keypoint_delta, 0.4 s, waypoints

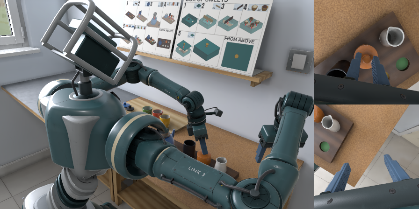R 355 445 621, 0 97 26, 100 -1 1, 72. L 190 540 813, 27 96 -3, -5 -2 -100, 23. Base. Camera 631, 0 40 92, 100 -1 0

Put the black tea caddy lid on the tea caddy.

R500500500 L500498500499500490500500509 B500500500
